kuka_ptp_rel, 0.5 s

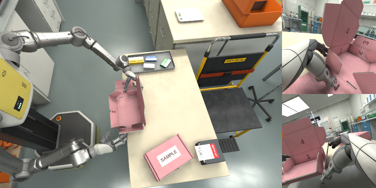R joints -10 12 -11 123 25 -30 42, 560 -183 828, 52 73 -44, 85 -38 37, 104, tips 9 -10 133, 25 113 135, 7 112 135, -11 43 71. L joints 48 47 -78 70 -3 30 119, 677 108 790, -21 -78 -59, -90 40 -20, 83, tips 11 -2 132, 26 -102 135, 7 -101 135, -11 -43 71. Torso joints 674. Base. Camera 671 -430 1728, 6 48 -88, 99 -12 0

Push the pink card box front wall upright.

R: PTP_REL {A1 5.97, A2 -6.01, A3 -0.08, A4 -2.72, A5 -6.54, A6 -5.33, A7 2.50}
L: PTP_REL {A1 0.01, A2 -0.08, A3 -0.03, A4 -0.15, A5 0.02, A6 0.06, A7 -0.02}
L: GRIP(92.1)
L: SET_thumb({thumb_x 0.0, thumb_y 1.3, thumb_z -1.0})
L: SET_index({index_x 0.0, index_y 1.7, index_z 0.6})
